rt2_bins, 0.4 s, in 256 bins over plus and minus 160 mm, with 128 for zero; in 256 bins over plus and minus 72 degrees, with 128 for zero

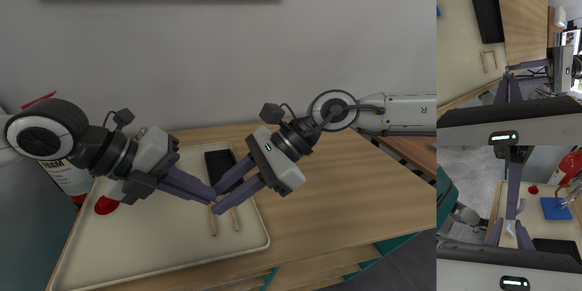R 373 -35 150, -5 70 -71, 100 4 -4, 34. L 373 -14 167, 6 -70 -71, 6 -71 70, 5. Base. Camera 155 -10 471, 77 -9 -63, -12 -99 0

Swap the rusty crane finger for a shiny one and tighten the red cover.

0 129 115 142 128 128 128 187 128 128 128 128 128 128 255 128 128 128
